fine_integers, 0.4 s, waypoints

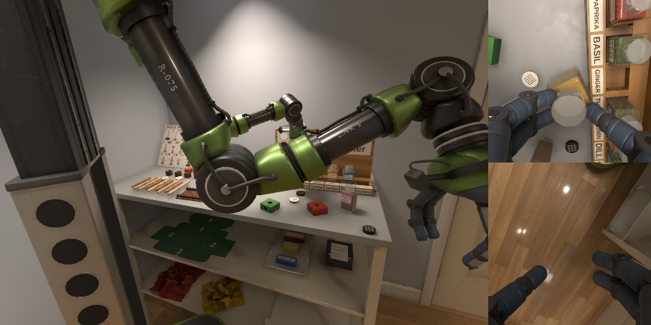R 488 -469 233, 0 0 -100, 19 98 0, 47, tips 0 -32 145, 12 31 146, -12 31 147. L 656 193 180, 0 -2 -100, 82 58 -1, 28, tips 0 24 145, 12 -21 147, -12 -21 147. Base. Camera 106 -631 478, 32 89 -31, 93 -36 -6
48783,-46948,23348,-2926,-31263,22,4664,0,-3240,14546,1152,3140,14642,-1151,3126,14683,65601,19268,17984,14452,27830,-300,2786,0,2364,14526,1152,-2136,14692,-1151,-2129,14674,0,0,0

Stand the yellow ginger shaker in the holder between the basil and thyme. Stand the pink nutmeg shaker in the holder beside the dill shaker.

48794,-46946,23342,-2927,-31261,24,4698,0,-3244,14549,1151,3109,14641,-1152,3126,14683,72714,23466,16025,18462,25377,-137,1315,0,1790,14383,1152,-1651,14557,-1152,-1684,14552,-7,4,-5
